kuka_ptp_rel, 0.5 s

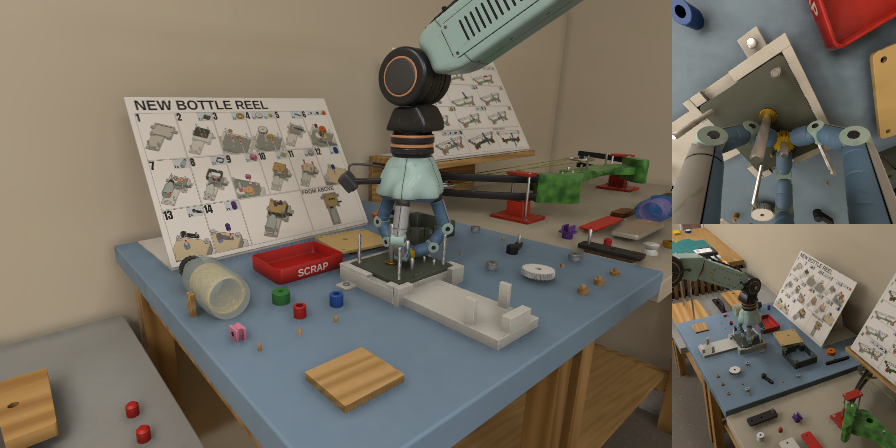R joints 10 49 64 1 59 72, 620 -113 30, 1 -1 -100, 12 -99 1, 16, tips 0 -17 132, 14 8 132, -14 8 132. Torso joints 283. Base. Camera 412 456 243, 48 -84 -26, -87 -50 -1

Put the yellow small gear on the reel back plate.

GRIP(25.6)
SET_thumb({thumb_x 0.0, thumb_y -7.4, thumb_z 1.6})
SET_index({index_x 7.8, index_y 4.7, index_z 3.3})
SET_middle({middle_x -8.5, middle_y 4.2, middle_z 3.0})
